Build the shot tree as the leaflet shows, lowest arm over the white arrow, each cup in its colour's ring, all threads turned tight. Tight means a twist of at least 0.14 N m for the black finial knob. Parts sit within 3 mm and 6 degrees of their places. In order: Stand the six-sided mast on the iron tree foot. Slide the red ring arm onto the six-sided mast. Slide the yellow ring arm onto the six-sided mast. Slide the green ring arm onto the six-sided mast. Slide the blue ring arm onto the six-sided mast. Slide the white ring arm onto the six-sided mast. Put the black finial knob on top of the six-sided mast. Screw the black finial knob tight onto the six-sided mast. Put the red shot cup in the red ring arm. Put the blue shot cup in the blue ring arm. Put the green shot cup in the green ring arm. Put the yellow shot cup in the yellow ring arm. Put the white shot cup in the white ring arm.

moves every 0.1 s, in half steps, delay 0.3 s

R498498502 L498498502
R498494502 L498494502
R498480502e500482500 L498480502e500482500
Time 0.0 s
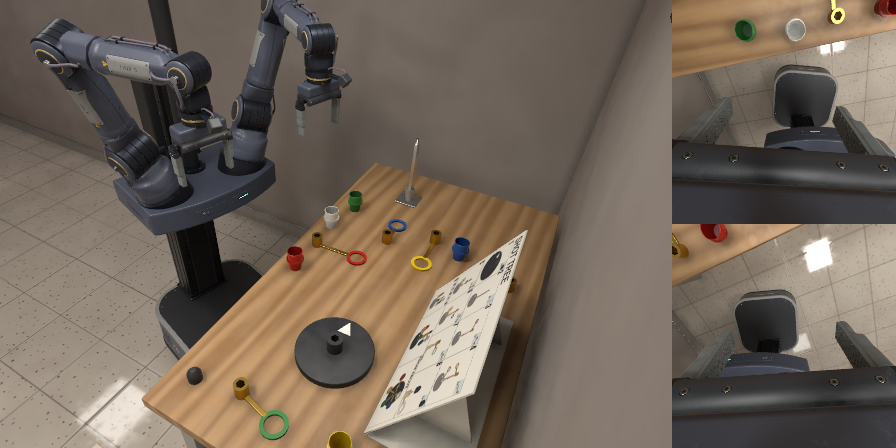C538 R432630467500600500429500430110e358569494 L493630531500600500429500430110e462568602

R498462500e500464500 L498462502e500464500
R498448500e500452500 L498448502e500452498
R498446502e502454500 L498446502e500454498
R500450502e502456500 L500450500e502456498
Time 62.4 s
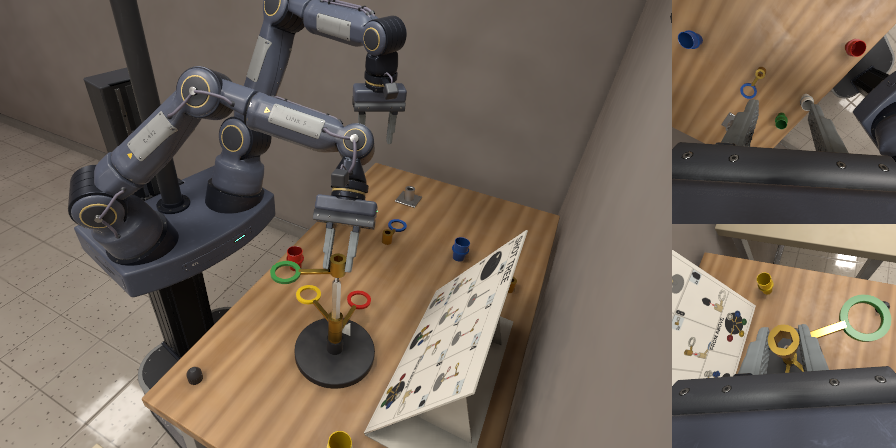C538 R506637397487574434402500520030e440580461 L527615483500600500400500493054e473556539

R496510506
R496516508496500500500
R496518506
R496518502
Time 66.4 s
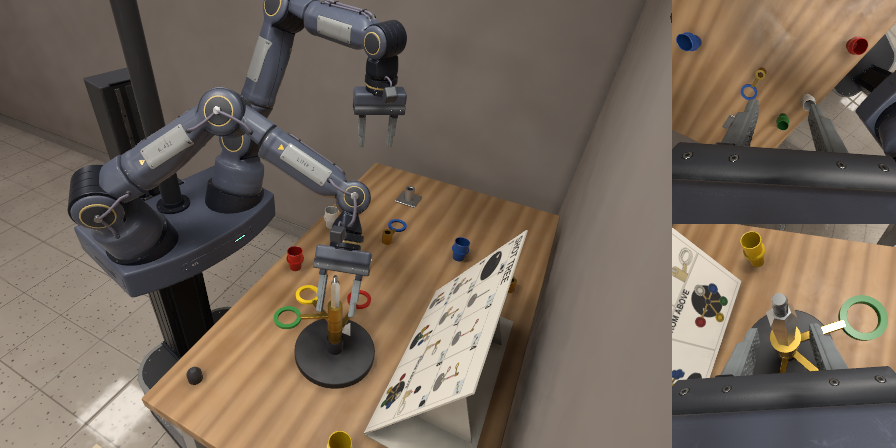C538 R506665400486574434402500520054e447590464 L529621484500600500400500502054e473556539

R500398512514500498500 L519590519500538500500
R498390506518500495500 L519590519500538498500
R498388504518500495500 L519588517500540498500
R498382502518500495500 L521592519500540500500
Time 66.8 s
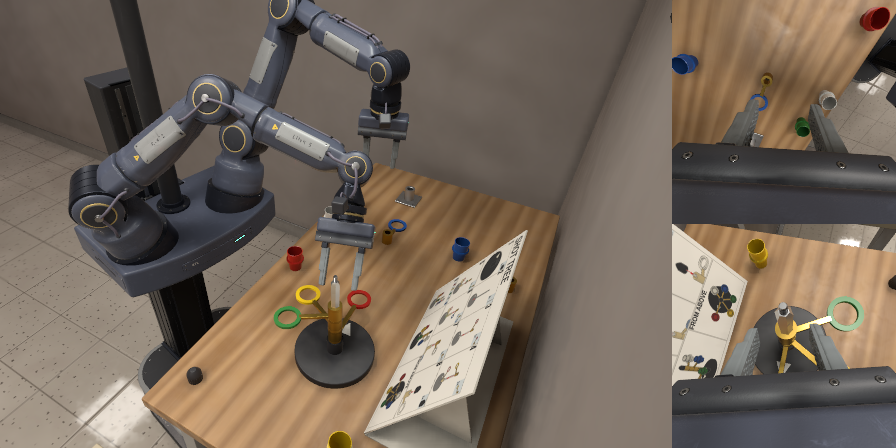C538 R507649404488578439402500520054e442582462 L533637487499600500403499525054e477558538

R492388500518500497500 L521592519498540500500e548526499
R482400497518500497500 L521590519498540498500e548530503
R462422489518500495500 L519590519500540498500
R437450474518500495500 L517590520500540500500
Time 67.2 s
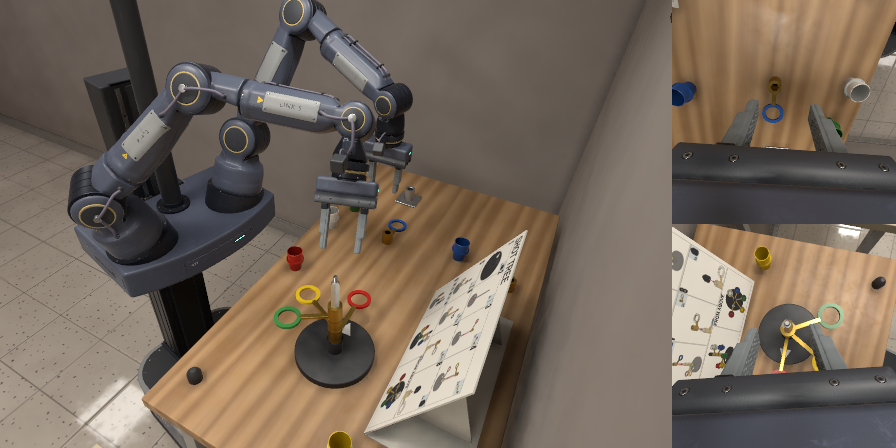C538 R507626405490586450402500520054e436574455 L537656491499600500414499551054e485562537

R415474462518500497500 L517588518500538500500
R401490459518500497500 L514584514500536498500
R393498455518502495500e413446477 L508572510500530498500
R391500455518502495500 L502552504500522498500
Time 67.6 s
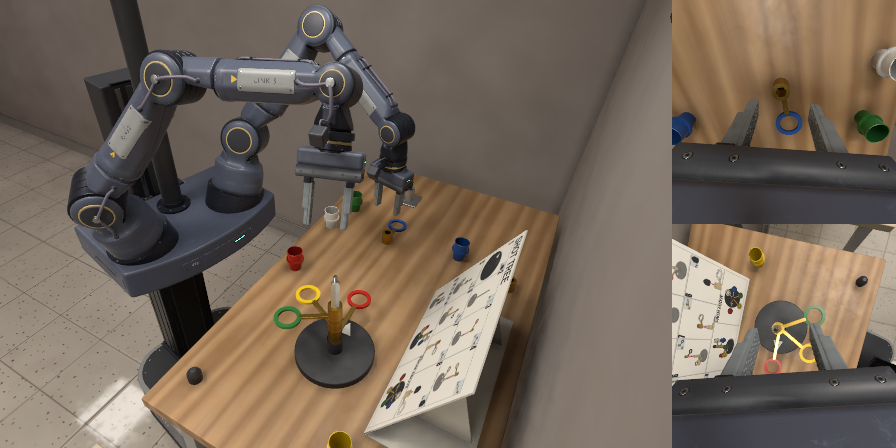C538 R493614399493592463402500520054e426565448 L542677495499600500435499576054e496569537

R393500455516500498500 L500530502500514498500
R391500453516500498500
R393500453518500495500
R393500455518500495500
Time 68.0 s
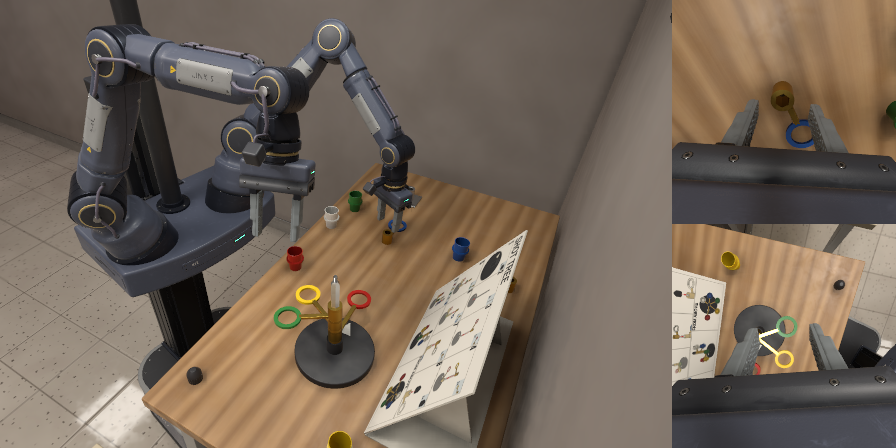C538 R474614391495596473402500520054e407555442 L543687496500600500446500584054e503575537

R391500453518500497500
R389498453518500497500
R395498455518500497500
R401500459516500498500
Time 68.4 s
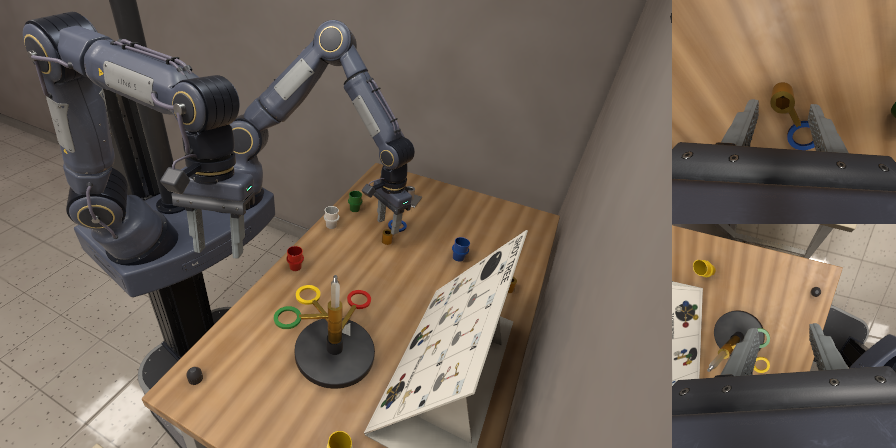C538 R453614381498599485402501520054e389551434 L543687496500600500446500584054e503575537

R415500464514502498500
R435498474510502498500
R462498485506500500500
hold
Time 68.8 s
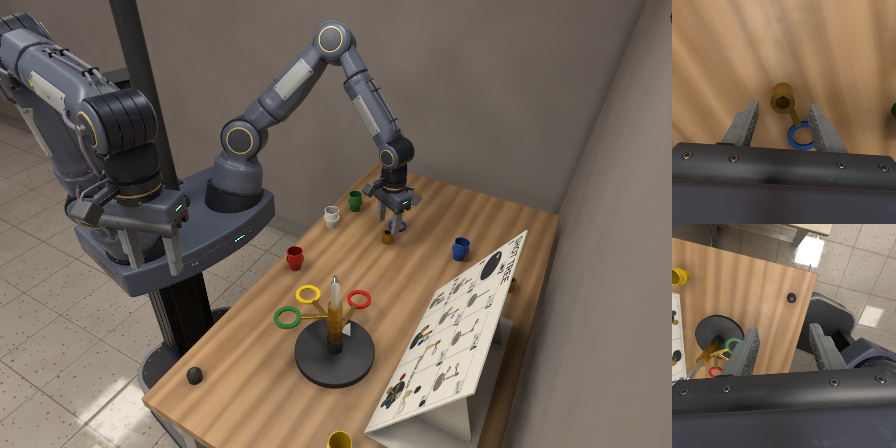C538 R433615372500600497402500520054e377551428 L543687496500600500446500584054e503575537

R496500500
R498498500500500500500
hold
hold
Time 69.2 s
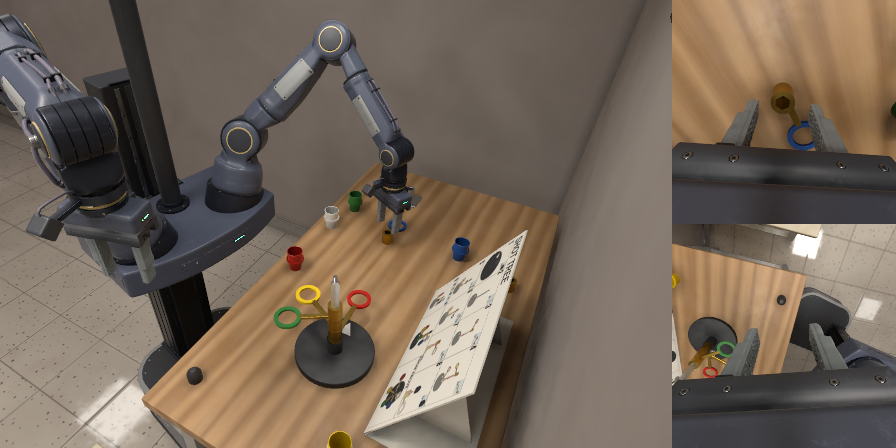C538 R428614370500600500402500520054e375551427 L543687496500600500446500584054e503575536

R498500502 L500514502
L500530502
L500544500
L500546500
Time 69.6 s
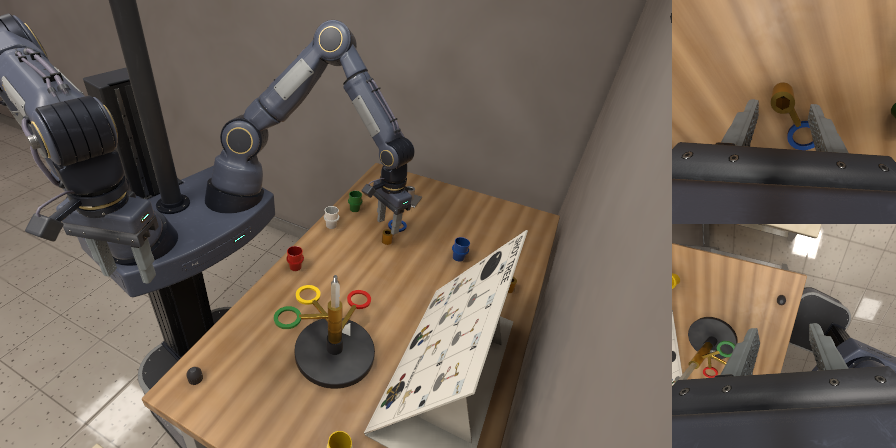C538 R428614370500600500402500520054e375551427 L543689496500600500446500584054e503576536

L498538500
L498524500
L498510500
hold
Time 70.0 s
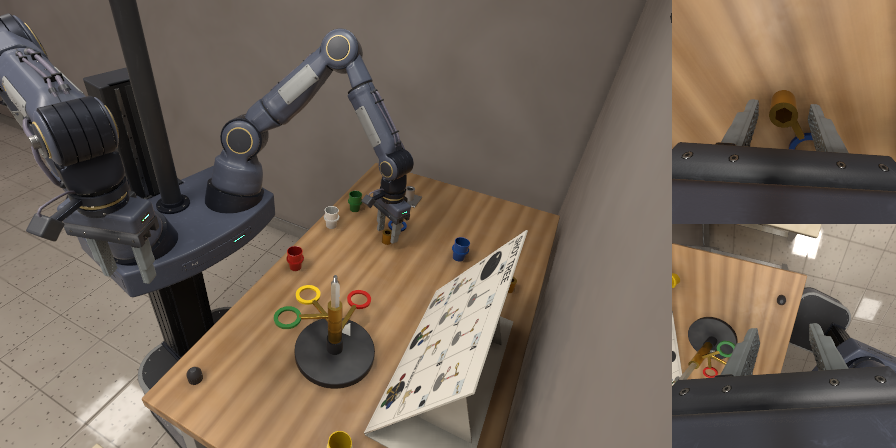C538 R428614370500600500402500520054e375551427 L543697496500600500446500584054e508580534

hold
L498498500500500500492
hold
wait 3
L498498502500500500492
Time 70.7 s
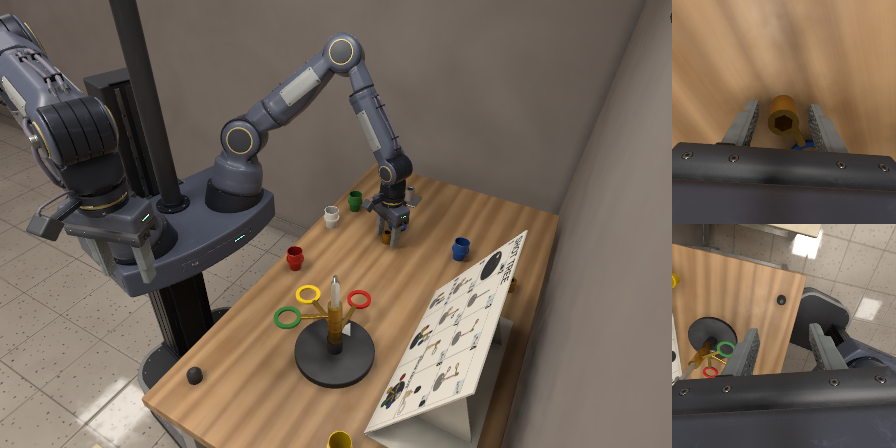C538 R428614370500600500402500520054e375551427 L543699496500600500446500584054e509581534

hold
L498498500500500500492
hold
L498498500500500500492
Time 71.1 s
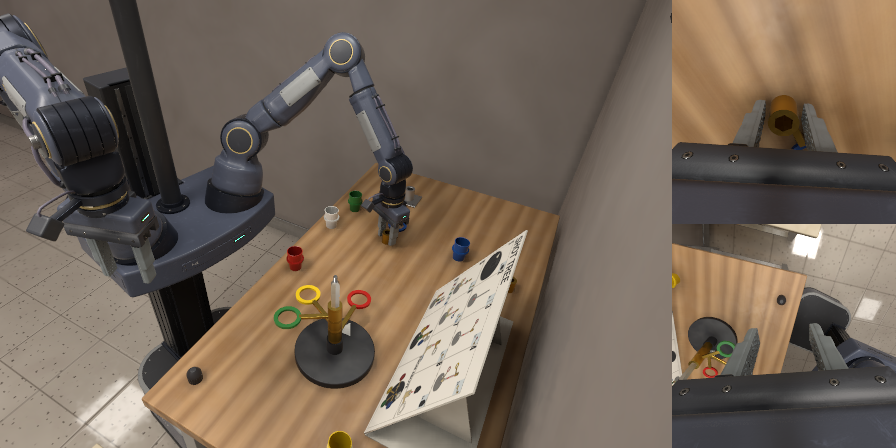C538 R428614370500600500402500520054e375551427 L543699496500600500446500584038e509581534

hold
hold
hold
L500488502498500500492
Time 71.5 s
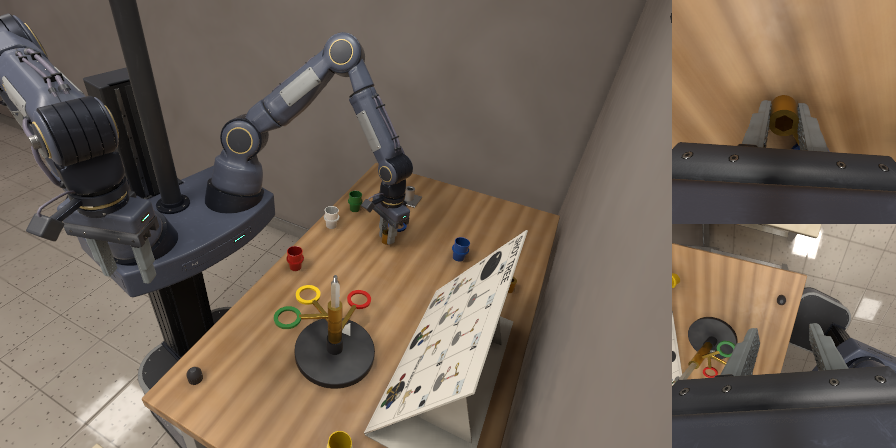C538 R428614370500600500402500520054e375551427 L543699496500600500446500584027e509581534

L500476500
L498462500
L496454500
L498458500
L498470500
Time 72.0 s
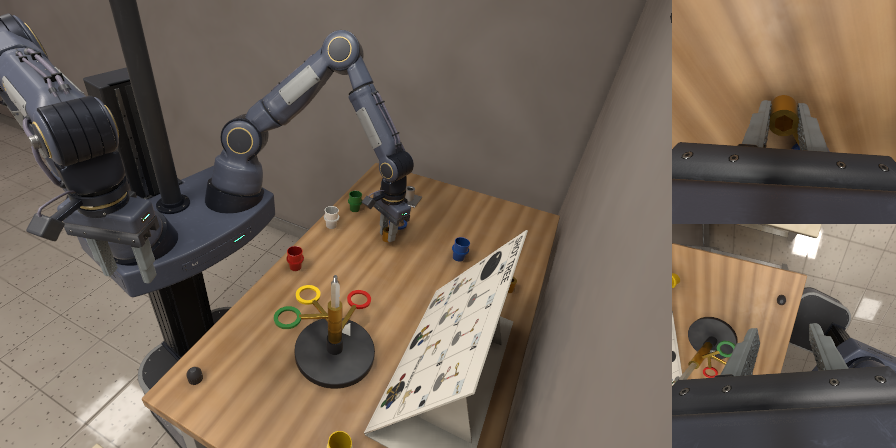C538 R428614370500600500402500520054e375551427 L544695496500600499446500584027e507579535

L498484500
hold
hold
L496494494502494500500
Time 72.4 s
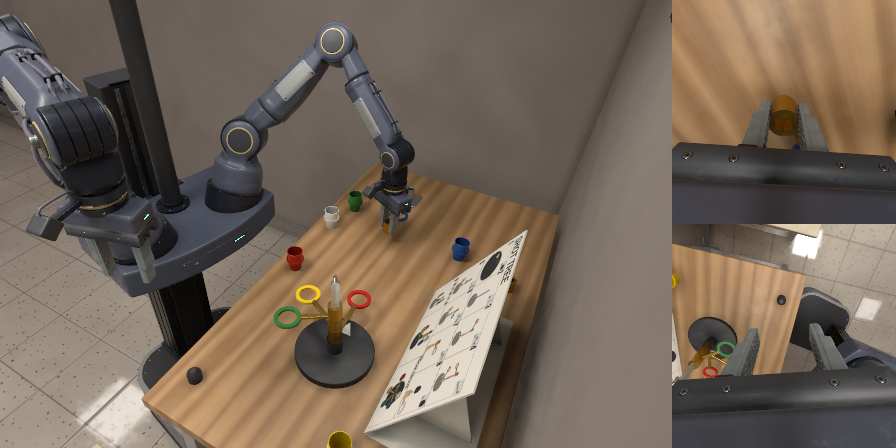C538 R428614370500600500402500520054e375551427 L543689496500600499446500584027e503576537

L494488486502486500500
L487482474500478500500
L485478466500470498500
L481472459500462498500
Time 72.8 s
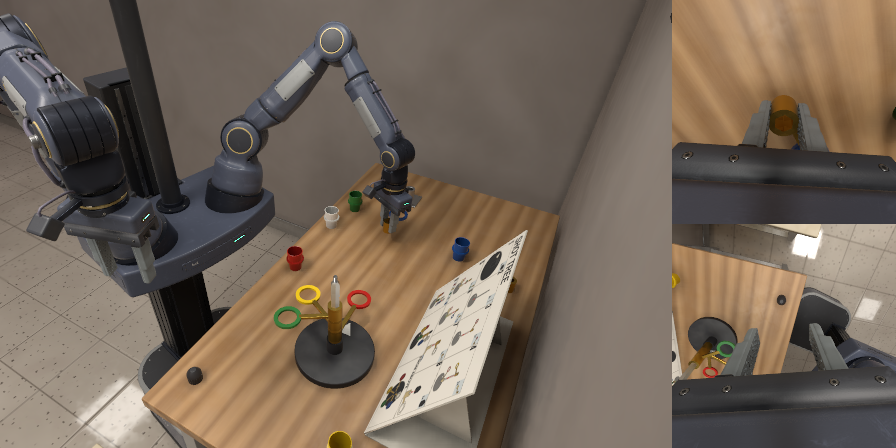C538 R428614370500600500402500520054e375551427 L543688495500600500443500582027e503575535

L479472457500460500500
L479472457500460500500
L481472455500460500500
L481470455500460500500
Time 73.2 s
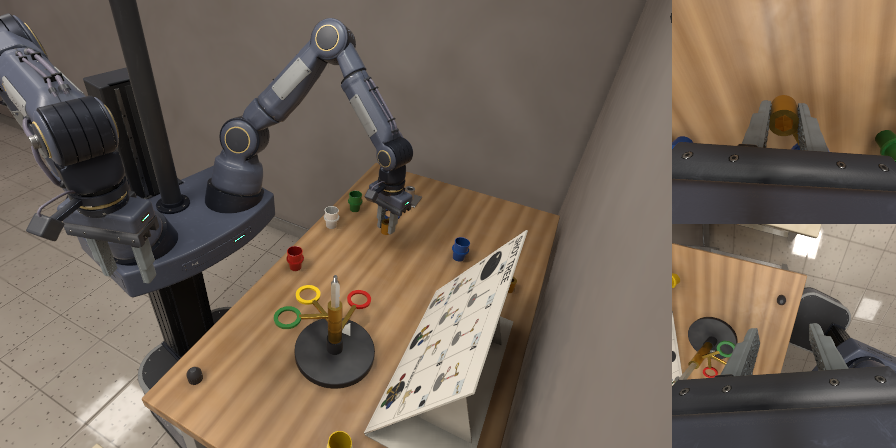C538 R428614370500600500402500520054e375551427 L539682486500600500422500562027e501572531

L481470457500458500500
L481472457500460500500
L481472455500458500500
L479472457500460500500
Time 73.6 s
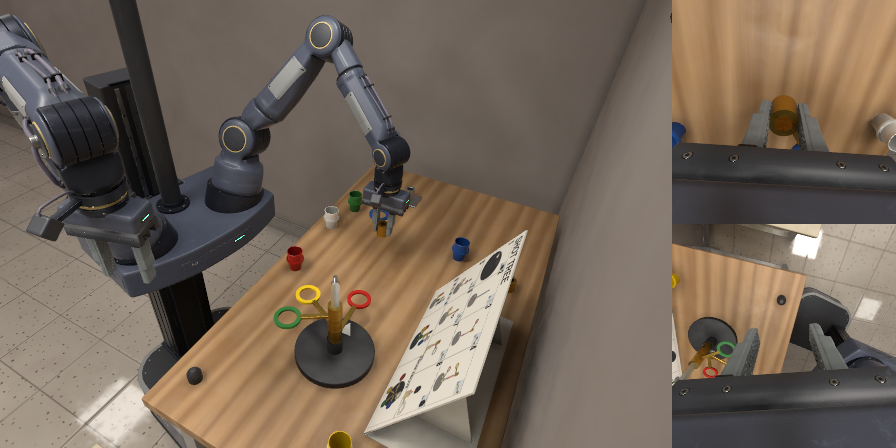C538 R428614370500600500402500520054e375551427 L536677477500600500409500541027e499570526

L479472457500460500500
L481470457500460500500
L481472457500460500500
L481472457500460500500
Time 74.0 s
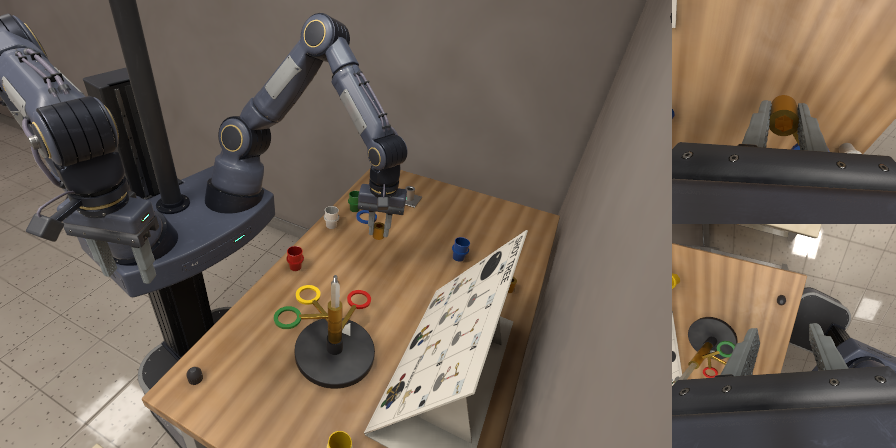C538 R428614370500600500402500520054e375551427 L532672468500600500401500512027e496568521

L481472457500460500500
L481472457500460500500
L481472457500458500500
L479472455500458500500
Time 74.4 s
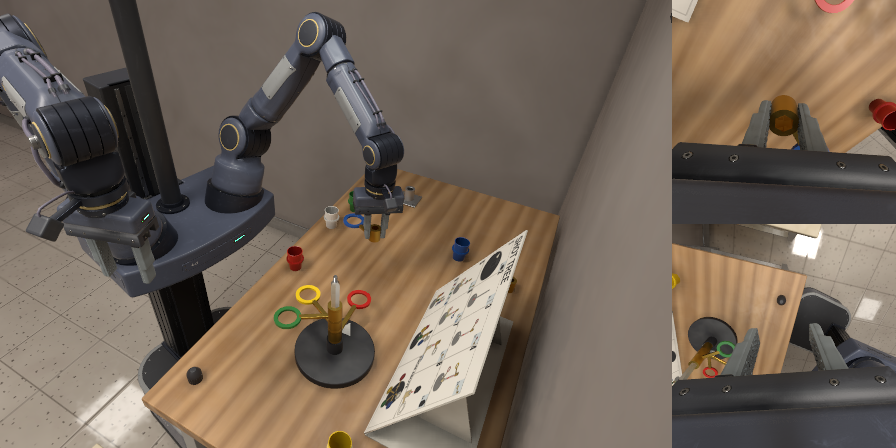C538 R428614369500600500402500520054e375551427 L529666458500600500401500483027e494566515

L479472457500460500500
L481472457500460500500
L481472457500460500500
L481472455500458500500
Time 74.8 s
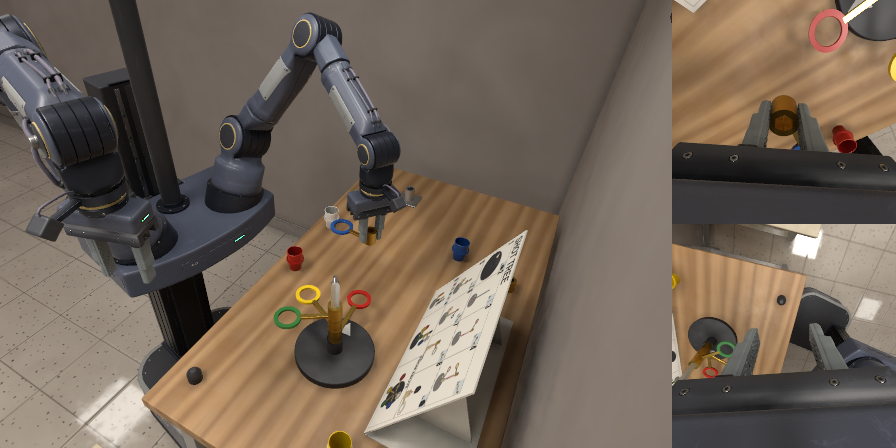C538 R428614369500600500402500520054e375551427 L525661449500600500411500455027e492566510

L481472457500460500500
L481472457500460498500
L481472459500460498500
L479472457500458500500
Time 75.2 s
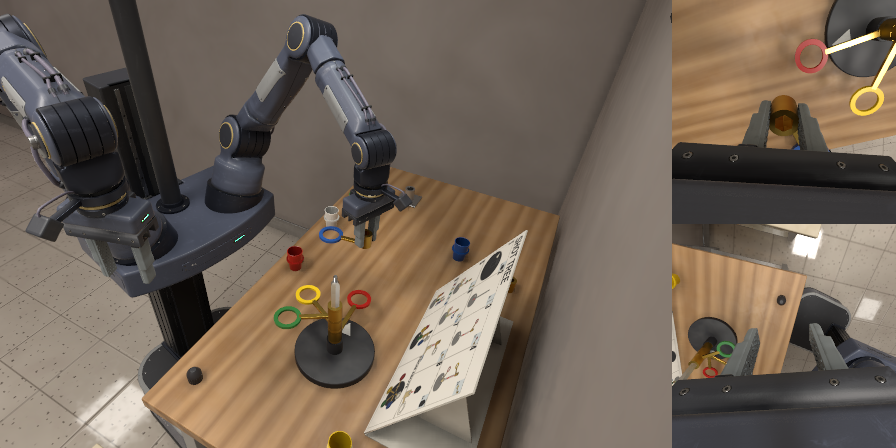C538 R428614369500600500402500520054e375551427 L521655439499600500428500431027e489565503

L481472457498460500500
L481472457498460500500
L481472457500460500500
L481472457500460500500
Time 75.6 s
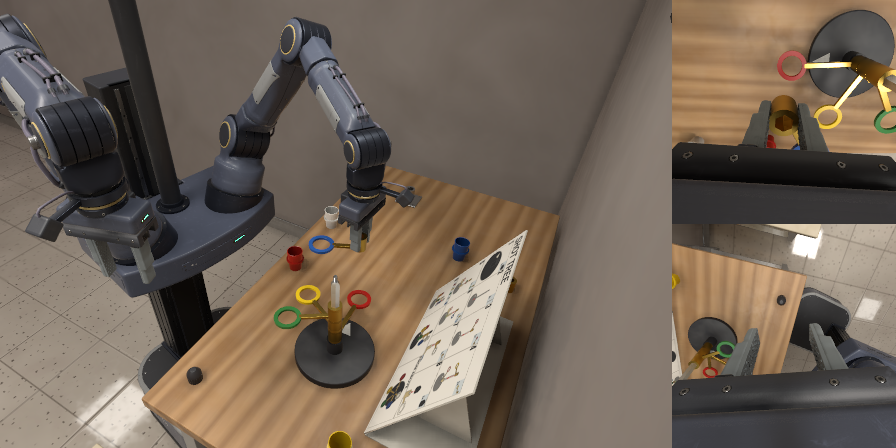C538 R428614369500600500402500520054e375551427 L518650430500600500451500413027e486566497

L481472455500458500500
L479470457498458500500
L481470457500458500500
L481472457500460500500
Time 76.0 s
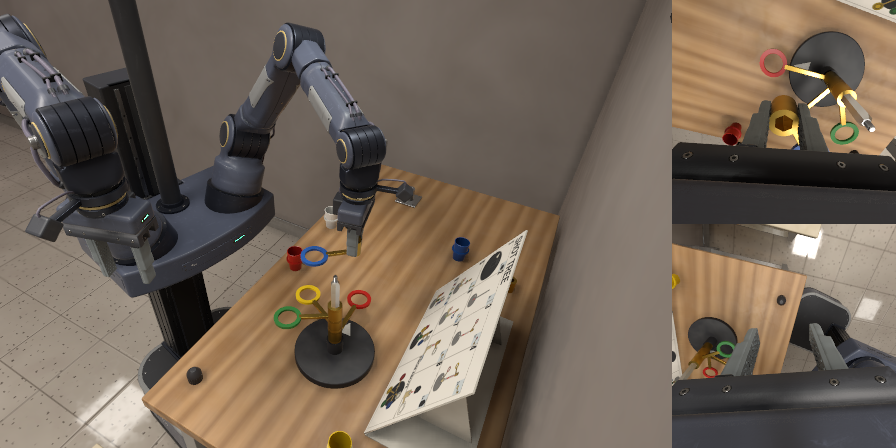C538 R428614369500600500402500520054e375551427 L514644421500600500478500403027e483567490

L481472457500460500500
L481472459498460498500
L481474459498460498500
L481478461500460500500
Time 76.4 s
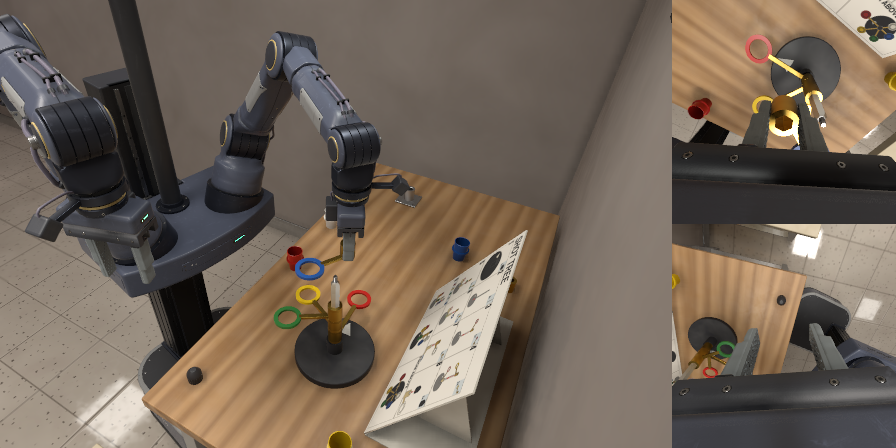C538 R428614369500600500402500520054e375551427 L510638411499600500507500400027e479569482

L483484464500460500500
L489498474500462500500
L492512484498464500500
L496520494498472500500
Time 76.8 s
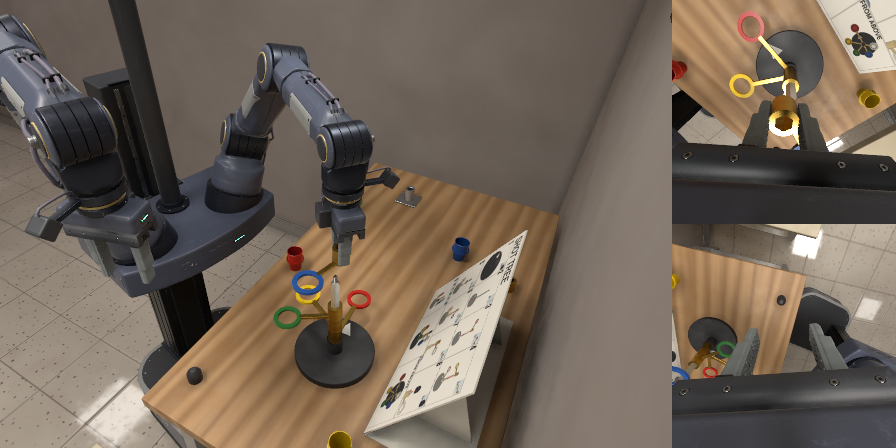C538 R428615369500600500402500520054e375551427 L507634402500600500539500408027e476573475

L498518500498480500500
L500510502
L500502504500498500500
hold
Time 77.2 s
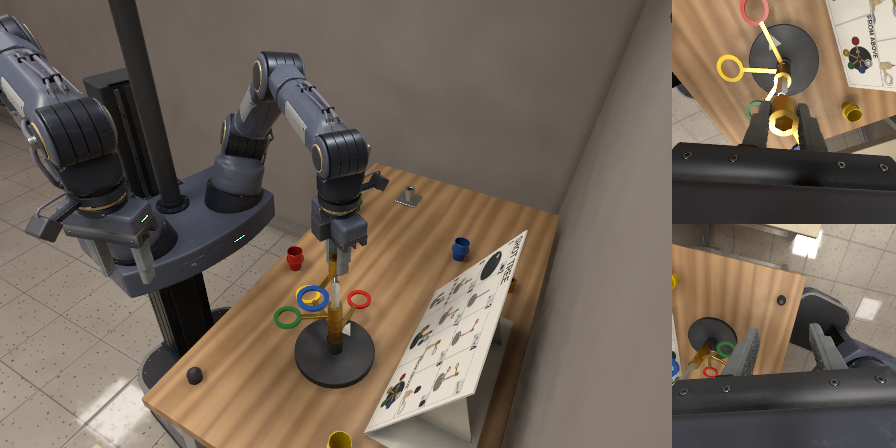C538 R428614369500600500402500520054e375551427 L506637400500600499554500416027e475574472

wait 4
L500498504
hold
hold
hold
L496504506498500498500e506498508
L494512508e504494512
